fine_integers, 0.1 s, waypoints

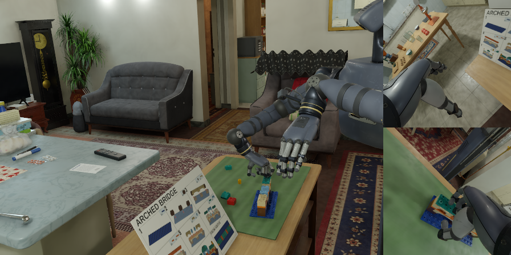R 323 -371 92, 1 1 -100, -80 60 0, 25, tips 16 19 107, 17 74 108, 6 44 74, -10 40 66, -21 39 60. L 532 161 395, 0 0 -100, -91 -42 0, 96, tips 15 12 123, 21 -106 124, 4 -106 125, -13 -107 122, -28 -104 102. Base. Camera 1082 935 792, -31 -90 -29, -94 35 -6
32318,-37078,9215,-13947,28041,89,2464,1640,1937,10653,1657,7443,10774,628,4360,7407,-974,3986,6631,-2103,3873,5987,53218,16147,39502,26501,-16861,31,9600,1507,1200,12308,2110,-10567,12423,399,-10621,12529,-1254,-10690,12154,-2813,-10439,10221,0,0,0

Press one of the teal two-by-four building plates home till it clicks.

32486,-37176,5723,-13944,28127,76,2499,1634,1932,10654,1610,7532,10768,629,4362,7418,-983,4076,6524,-2143,3964,5969,53199,16185,39505,26477,-16845,130,9600,1504,1196,12309,2111,-10564,12424,399,-10617,12530,-1256,-10692,12153,-2814,-10436,10223,1,-4,1
